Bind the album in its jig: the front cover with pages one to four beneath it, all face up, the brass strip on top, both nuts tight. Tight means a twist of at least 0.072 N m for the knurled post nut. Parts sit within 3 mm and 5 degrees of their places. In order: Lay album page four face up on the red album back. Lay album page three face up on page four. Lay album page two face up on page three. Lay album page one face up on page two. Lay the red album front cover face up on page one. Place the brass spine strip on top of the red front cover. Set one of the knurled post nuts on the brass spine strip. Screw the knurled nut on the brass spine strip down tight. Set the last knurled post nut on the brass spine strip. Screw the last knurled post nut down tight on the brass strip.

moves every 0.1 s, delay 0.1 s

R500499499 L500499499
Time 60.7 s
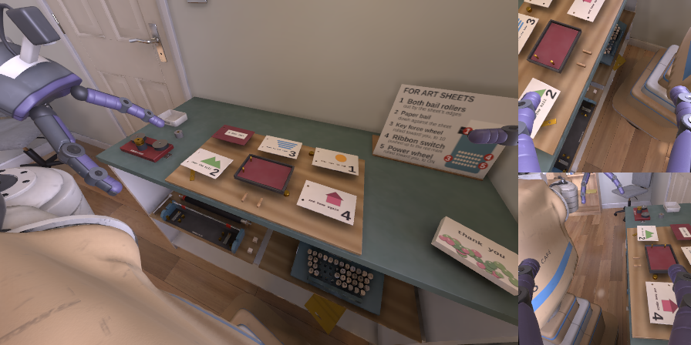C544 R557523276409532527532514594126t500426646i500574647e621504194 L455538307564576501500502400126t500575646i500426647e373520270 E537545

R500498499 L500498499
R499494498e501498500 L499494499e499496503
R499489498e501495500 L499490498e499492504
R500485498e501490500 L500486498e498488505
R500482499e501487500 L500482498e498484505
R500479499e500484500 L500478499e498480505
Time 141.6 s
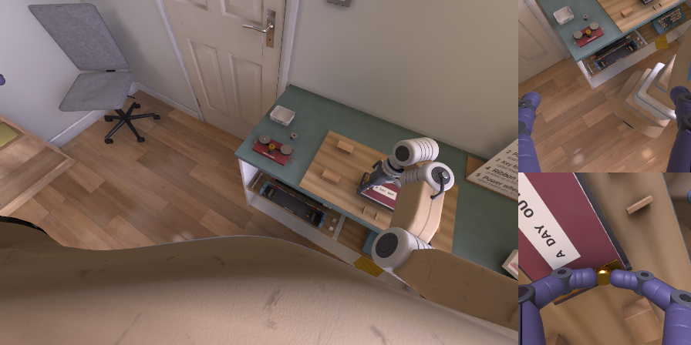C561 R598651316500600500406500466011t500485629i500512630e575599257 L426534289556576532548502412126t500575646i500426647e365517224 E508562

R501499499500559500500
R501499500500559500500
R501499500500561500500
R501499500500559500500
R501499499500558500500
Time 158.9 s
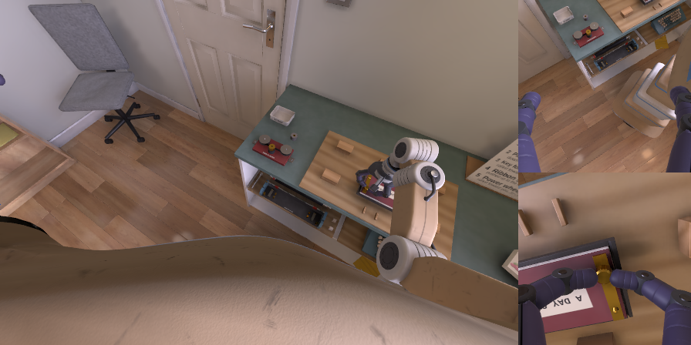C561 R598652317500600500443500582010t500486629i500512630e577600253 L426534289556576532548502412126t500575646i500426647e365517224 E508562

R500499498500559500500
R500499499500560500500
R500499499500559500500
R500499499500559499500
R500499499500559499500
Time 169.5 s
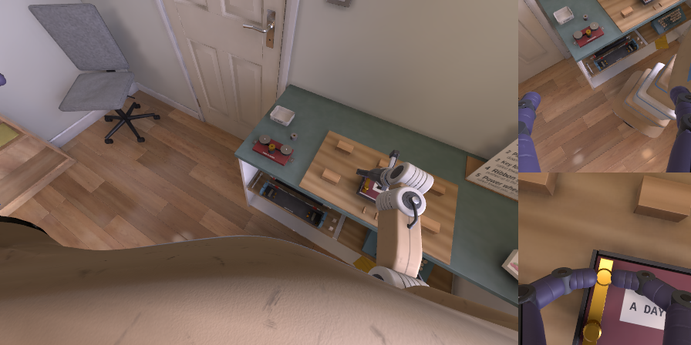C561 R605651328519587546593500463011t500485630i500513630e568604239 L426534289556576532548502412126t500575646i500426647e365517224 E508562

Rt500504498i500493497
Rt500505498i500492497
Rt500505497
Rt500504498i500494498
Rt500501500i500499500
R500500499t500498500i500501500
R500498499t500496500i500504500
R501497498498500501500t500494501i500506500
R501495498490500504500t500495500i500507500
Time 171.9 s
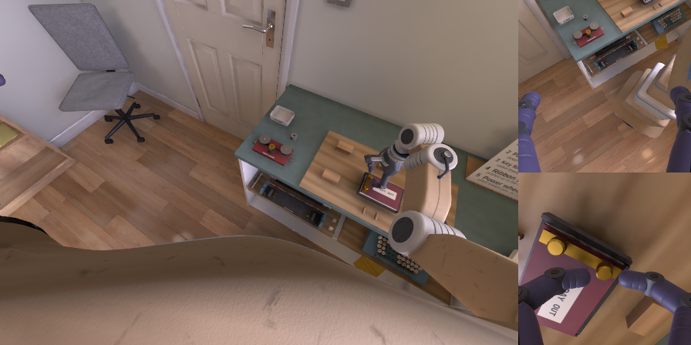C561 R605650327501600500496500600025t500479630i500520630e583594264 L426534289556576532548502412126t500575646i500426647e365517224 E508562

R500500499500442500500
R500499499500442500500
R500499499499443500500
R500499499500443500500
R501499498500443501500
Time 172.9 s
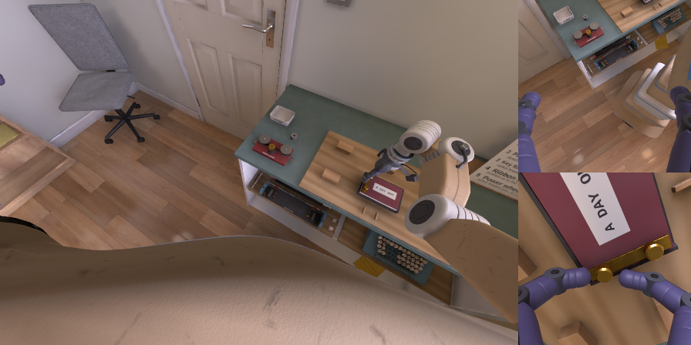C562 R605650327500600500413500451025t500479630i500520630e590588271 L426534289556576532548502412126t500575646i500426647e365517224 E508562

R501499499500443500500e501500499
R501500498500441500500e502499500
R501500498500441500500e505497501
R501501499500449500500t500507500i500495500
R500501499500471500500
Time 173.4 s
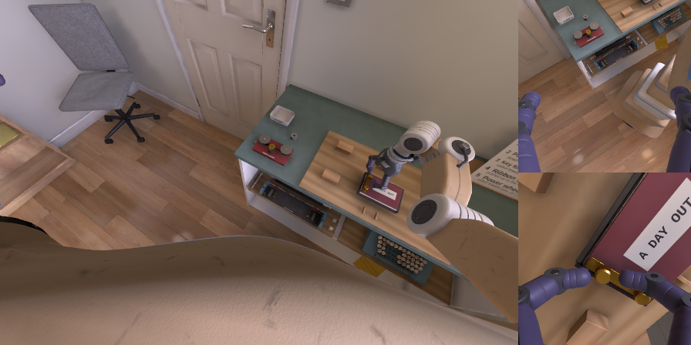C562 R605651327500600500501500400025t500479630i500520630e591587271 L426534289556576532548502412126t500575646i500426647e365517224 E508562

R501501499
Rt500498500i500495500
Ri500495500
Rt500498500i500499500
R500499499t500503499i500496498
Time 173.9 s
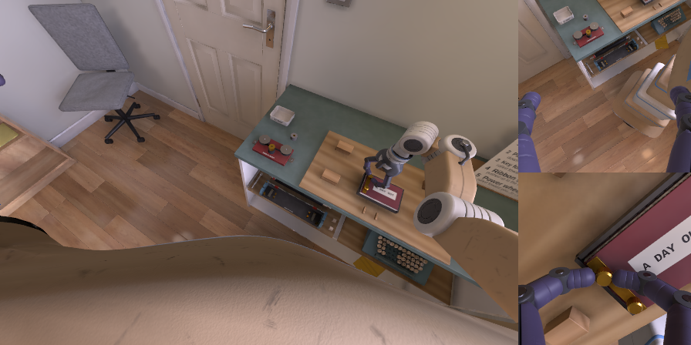C562 R605651327501600500526499404015t500483630i500514631e593586271 L426534289556576532548502412126t500575646i500426647e365517224 E508562

Rt500506497i500493495
R500499499500507500500t500508496i500490494
R500499499501529500500e490508495
R500499498501550500500t500507497i500489495
R499499498500559500500
R499499498500560500500
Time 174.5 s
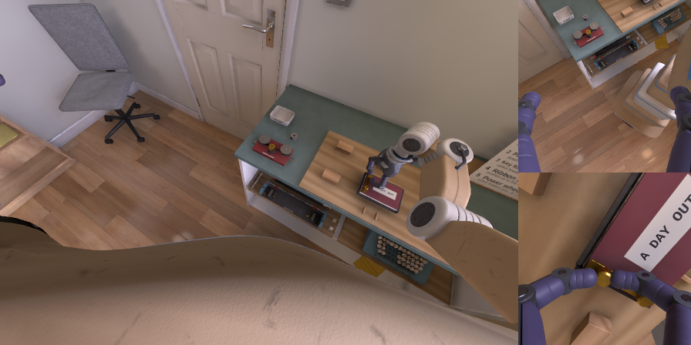C562 R605652327500600500487500401011t500485629i500513629e590589269 L426534289556576532548502412126t500575646i500426647e364517224 E508562

R499499498500560500500
R499499498500559500500
R499499499500559499500
R499499499500559499500
R500499499500560500500
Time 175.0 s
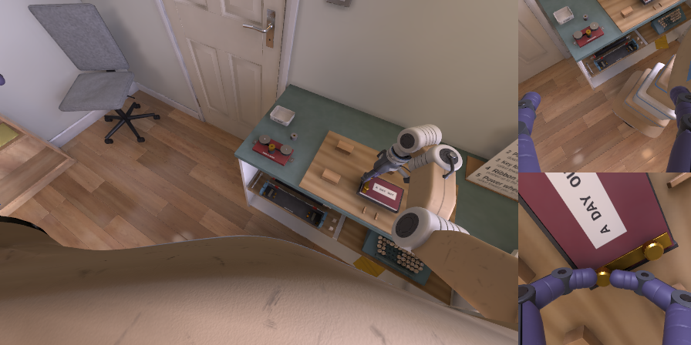C562 R604652327500600499405500468011t500485630i500512630e584593265 L426534289556576532548502412126t500575646i500426647e365517224 E508562

R500499500500558500500
R500499500500559499500
R500499500500560499500
R500499500501560500500
R500499500501560500500
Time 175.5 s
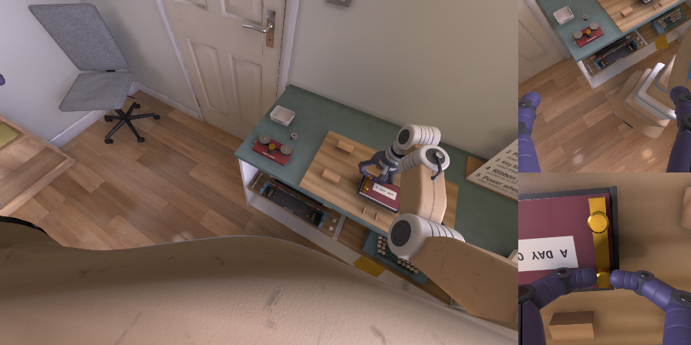C561 R604652327500600499429500570011t500485630i500512630e582595263 L426534289556576532548502412126t500575646i500426647e365517224 E508562

R501499500500560500500
R501499500499560500500
R501499499500561500500
R501499499500560499500
R501499499500559500500
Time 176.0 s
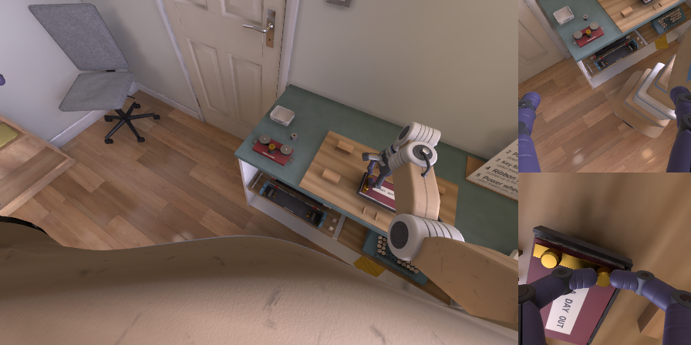C562 R604652328500600500532500595011t500485630i500512630e582594264 L426534289556576532548502412126t500575646i500426647e365517224 E508562

R501499499500560500500
R501499499500560500500e499492512
R501499499500560500500
R501499499500559500500
R501499498500559500500
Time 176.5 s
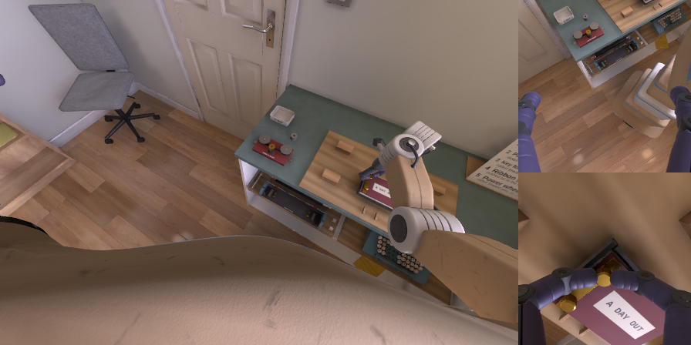C562 R604652328500600500599500513011t500485630i500512630e582592268 L426534289556576532548502412126t500575646i500426647e365517224 E508562

R501499498499559500500
R501499498499558500500
R500499498499559500500e497494508
R500499498500559499500e499499501
R500499498500560499500e500501499
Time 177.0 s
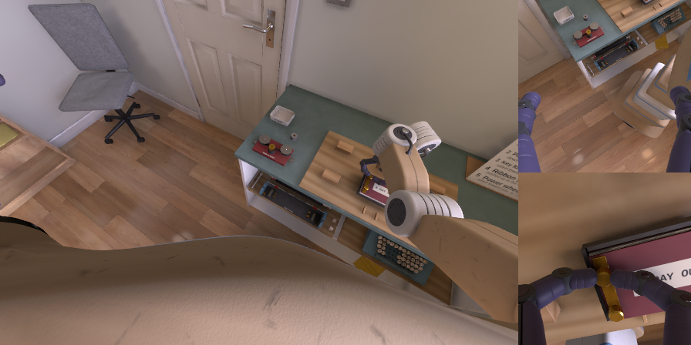C562 R605652327500600500557500418010t500486630i500512630e580587274 L426534289556576532548502412126t500575646i500426647e365517224 E508562

R500499498500559500500e500500500
R500499498500561500500e500501499
R499499498500560500500e500500500
R499499498500559500500e497496505
R500499499500551500500
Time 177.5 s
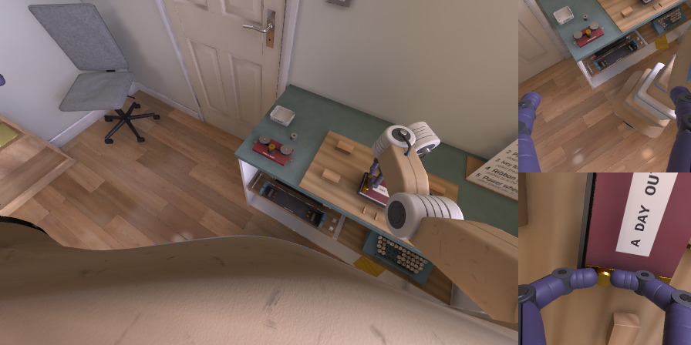C562 R605652327500600500450500413010t500485630i500512630e580588274 L426534289556576532548502412126t500575646i500426647e365517224 E508562

R500499499500530500500
hold
Ri500490495
Rt500504497i500494497
Rt500502499i500497499
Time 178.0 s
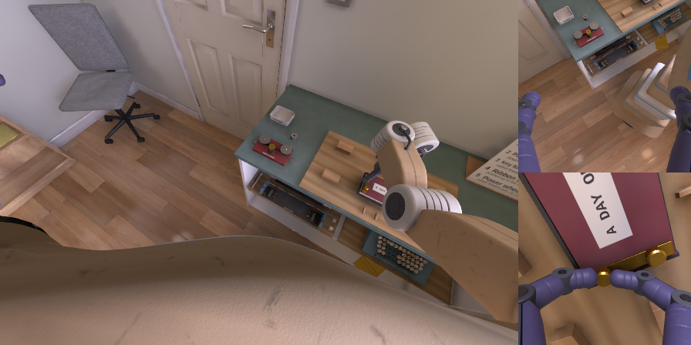C562 R604652327500600500415500447010t500485630i500512630e578585277 L426534289556576532548502412126t500575646i500426647e365517224 E508562

R500498499t500501500i500499500
Rt500499500i500501500
R501497499t500497500i500503500e503502498
R501496499500493500500t500494499i500506499e506505493
R501496499500471500500i500507500e508509488
R500497499501450501500t500497500i500505500
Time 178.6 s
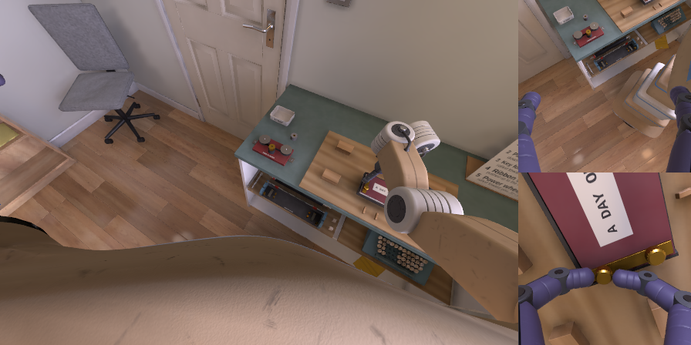C562 R605651327500600499418500443018t500481630i500516630e580586276 L426534289556576532548502412126t500575646i500426647e365517224 E508562

R500499499501441501500t500500501
R501499499500441500500
R502499499500441500500
R501499499501442501500
R501499499501440501500
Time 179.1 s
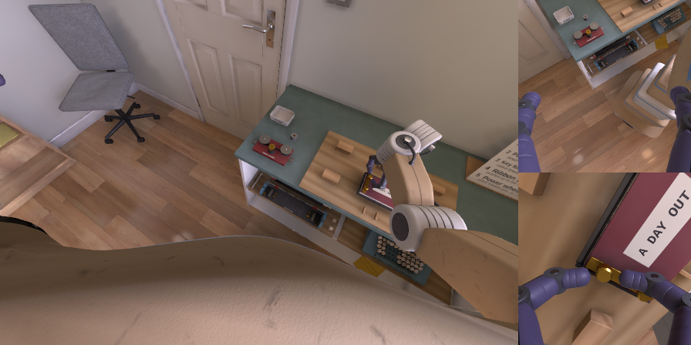C562 R605651327500600499506499400025t500479630i500521630e583591269 L426534289556576532548502412126t500575646i500426647e365517224 E508562

R501499499501440500500
R501499499501440500500
R500499499500442500500
R500499500500441501500
R501499500500440501500
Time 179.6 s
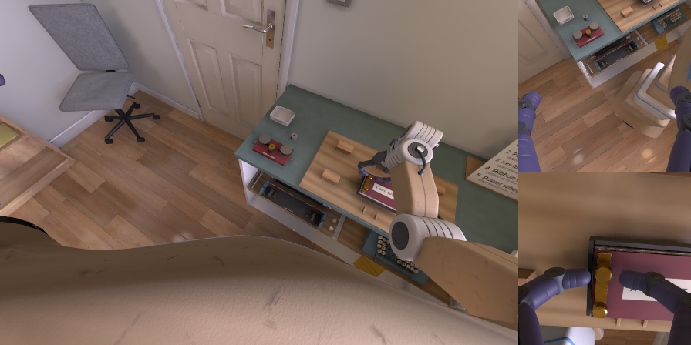C561 R605651327500600500587500451025t500479630i500521630e583594264 L426534289556576532548502412126t500575646i500426647e365517224 E508562

R501499499501440501500
R500499499501441500500
R500499499500440500500
R501499499500441500500
R501499499500440501500
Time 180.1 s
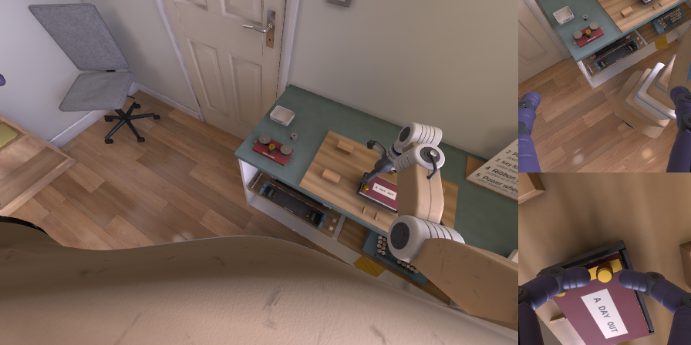C561 R604651327500600500582500557025t500479630i500521630e582595263 L426534289556576532548502412126t500575646i500426647e365517224 E508562

R500499499500441501500
R500499499500441500500
R500499500500441500500
R501498499500441500500
R501499499500442500500
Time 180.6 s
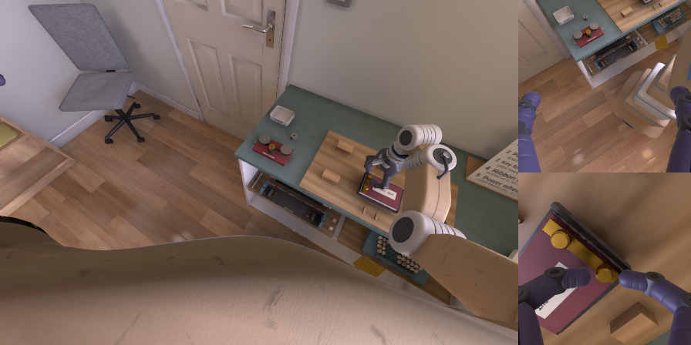C561 R604651327500600500485500599025t500479630i500521630e583594265 L426534289556576532548502412126t500575646i500426647e365517224 E508562

R501499499500440500500
R500498499500441501500
R500499498499441501500
R500499499500441500500
R501499499500441500500
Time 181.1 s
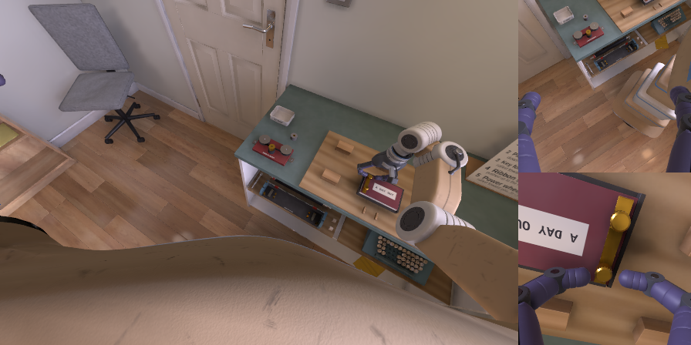C561 R604651327500600500402500520025t500479630i500521630e587590269 L426534289556576532548502412126t500575646i500426647e365517224 E508562

R501499498500441500500e507494505
R501498498500440500500e500499501
R500499498500440500500e498501500
R500499499500440500500e500500500
R501499499500440500500e502499500
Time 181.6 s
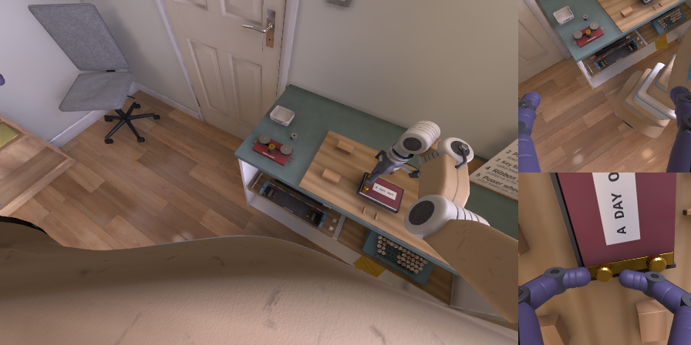C562 R604650327500600500438500422025t500479630i500521630e590588270 L426534289556576532548502412126t500575646i500426647e365517224 E508562

R501500499500440500500e505496501
R501501499500448500500t500506499i500495500
R500502498500470500500e507497501
R501501498500491500500t500505500
R500500499t500498500i500495500
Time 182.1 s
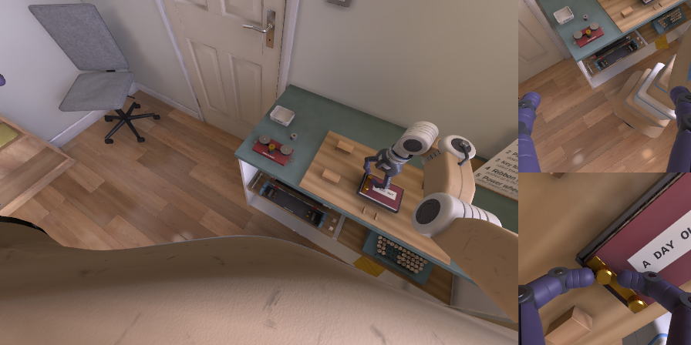C562 R604652327500600500525500403018t500483630i500518630e593586271 L426534289556576532548502412126t500575646i500426647e364517224 E508562

Ri500495500
hold
Rt500502500i500498499
Rt500505498i500494496
Rt500508496i500490494
R500499499500507500500i500490494
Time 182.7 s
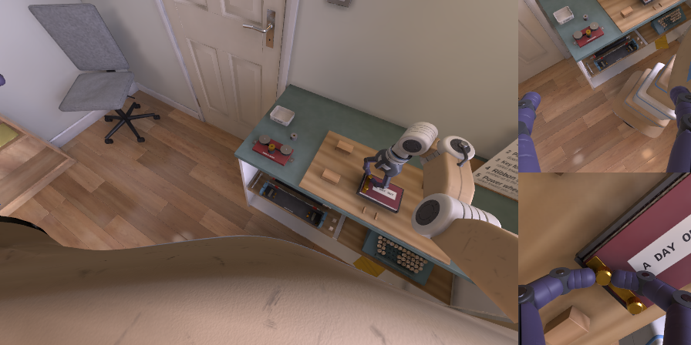C561 R604652327500600500526500403012t500484629i500513630e593587271 L426534289556576532548502412126t500575646i500426647e364517224 E508562

R500499499500529500500t500507497i500489494
R500498499500550500500
R500498498500559500500
R499499499500560500500
R499499499500560500500
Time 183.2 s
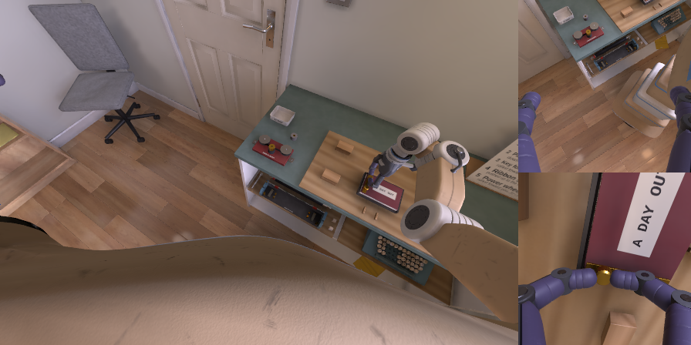C562 R604652327500600500455500411011t500485629i500512629e588590269 L426534289556576532548502412126t500575646i500426647e365517224 E508562

R500499499500560499500
R500499499500560499500
R500499499501559499500
R500499499501559500500
R500499499500558500500
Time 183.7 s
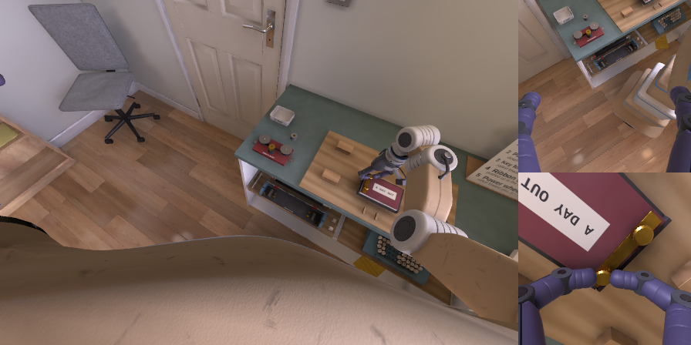C562 R604652327500600500400500501011t500485629i500512629e584594265 L426534289556576532548502412126t500575646i500426647e364517224 E508562

R500499499500559500500
R500499499500560500500
R500499499500559500500
R500499500500559500500
R500499500500559499500
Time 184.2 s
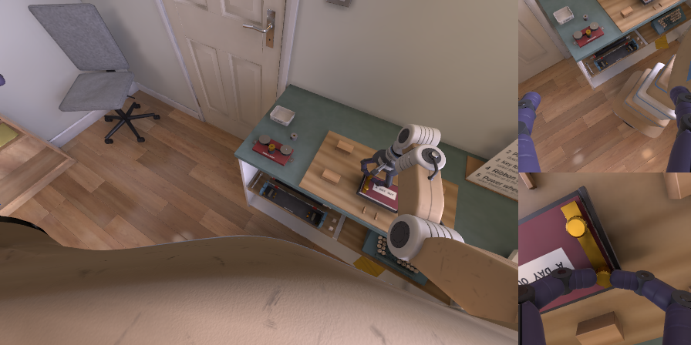C562 R604652327499600500456500590011t500485629i500512629e582595263 L426534289556576532548502412126t500575646i500426647e364517224 E508562

R500499499500559499500
R501499499500558500500
R501499499500559500500
R501499499500560500500
R500499499500559500500e499493511
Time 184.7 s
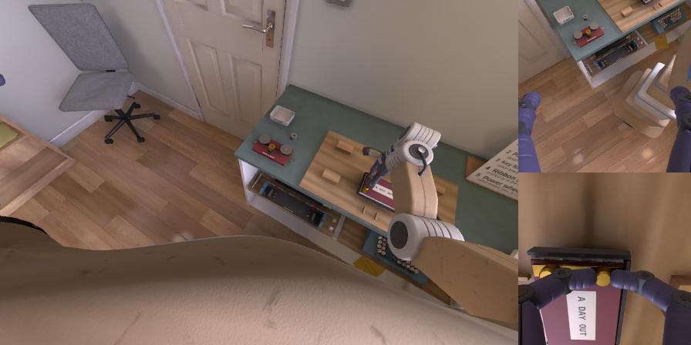C562 R604652327500600500562500579011t500485629i500512630e582594264 L426534289556576532548502412126t500575646i500426647e364517224 E508562

R500499499499559500500
R500499499499559500500
R500499499500559499500
R500499499500560499500
R500499499499559500500
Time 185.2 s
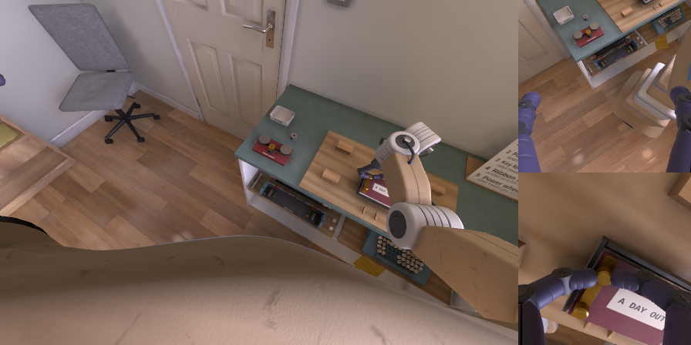C561 R604652327500600501598500480011t500485629i500513630e581591270 L426534289556576532548502412126t500575646i500426647e364517224 E508562

R500499499499559500500e495490514
R500499499499559500500e498496506
R500498498500559500500e500499502
R500498498500560500500e500500500
R500499499500560500500e500499500
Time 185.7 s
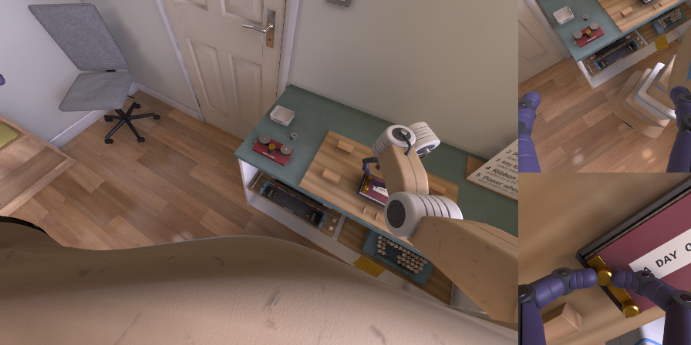C562 R604652327500600500537500407011t500485629i500513630e580588274 L426534289556576532548502412126t500575646i500426647e365517224 E508562

R500499499500560500500e500500500
R500499499500560500500e499499502
R500499499500559500500
R500499499500552500500e493490512
R500499499499530500500
